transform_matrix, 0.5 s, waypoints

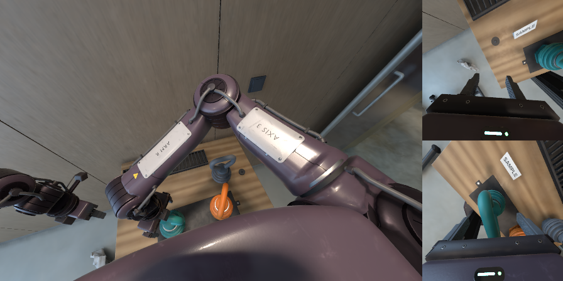R 270 126 210, 0 0 -100, 84 -55 0, 108. L 358 368 227, 0 0 -100, -50 -86 0, 60. Base. Camera 126 -19 816, 57 -19 -80, -31 -95 0
right matrix: 0.547 0.837 -0.004 0.270 0.837 -0.547 -0.004 0.126 -0.005 -0.002 -1.000 0.210; gripper: 0.108
left matrix: 0.865 -0.503 -0.001 0.358 -0.503 -0.865 -0.001 0.368 0.000 0.002 -1.000 0.227; gripper: 0.060
base: 0.000 0.000 0.000

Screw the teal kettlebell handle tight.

right matrix: 0.549 0.836 -0.005 0.264 0.836 -0.549 -0.003 0.125 -0.005 -0.003 -1.000 0.205; gripper: 0.068
left matrix: 0.864 -0.504 -0.006 0.358 -0.504 -0.864 0.002 0.367 -0.006 0.001 -1.000 0.227
